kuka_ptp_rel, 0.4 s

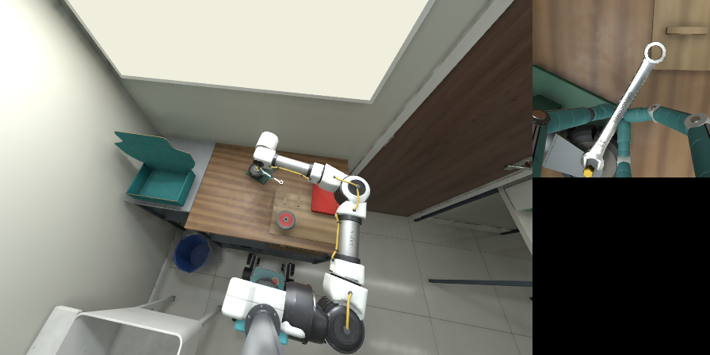R joints 101 7 -92 90 93 -90 -73, 592 111 103, 5 -2 -100, -90 42 -6, 9, tips 0 -15 199, 6 6 197, -5 7 197. Torso joints 301. Camera 109 12 968, 47 11 -87, 23 -97 0

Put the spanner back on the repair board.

PTP_REL {A1 1.88, A2 4.01, A3 -0.89, A4 4.94, A5 2.49, A6 -0.47, A7 28.00}
GRIP(0.0)
